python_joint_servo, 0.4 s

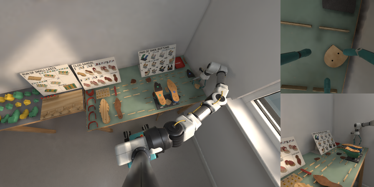R joints 58 77 -63 37 -92 80 -106, 410 -795 858, -2 -3 -100, -42 -91 4, 81, tips 0 -47 199, 41 23 199, -41 24 199. Torso joints 378. Base. Camera 53 -31 1879, 39 -11 -91, -29 -96 -1
arm.servo_j([1.004, 1.345, -1.097, 0.647, -1.604, 1.395, -1.858])
arm.gripper.move(0.081)
arm.move_thumb(0.000, -0.047, 0.199)
arm.move_index(0.041, 0.023, 0.199)
arm.move_middle(-0.041, 0.024, 0.199)
torso.move(0.378)
base.move(0.000, 0.000, 0.000)

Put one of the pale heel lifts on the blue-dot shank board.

arm.servo_j([0.992, 1.347, -1.096, 0.648, -1.593, 1.381, -1.841])
arm.gripper.move(0.082)
arm.move_thumb(0.000, -0.048, 0.200)
arm.move_index(0.041, 0.024, 0.199)
